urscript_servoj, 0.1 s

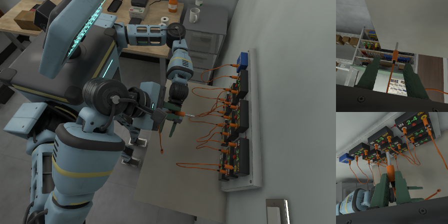R joints 120 48 -65 118 90 -87 83, 422 -148 486, 63 34 -70, 1 -90 -43, 12. L joints 96 23 -100 103 109 -35 147, 379 -92 161, -12 -74 -66, 99 -17 1, 43. Torso joints 512. Base. Camera 449 -366 896, -10 46 -88, 98 22 0
servoj([2.1029, 0.8294, -1.1290, 2.0547, 1.5734, -1.5126, 1.4515]) # right
rq_move(227) # right
servoj([1.6796, 0.4045, -1.7415, 1.8056, 1.9053, -0.6171, 2.5650]) # left
rq_move(156) # left
set_torso([0.512])
set_base([0.000, 0.000, 0.0000])

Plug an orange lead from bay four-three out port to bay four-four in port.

rq_move(255) # right
set_base([0.000, 0.000, -0.0001])
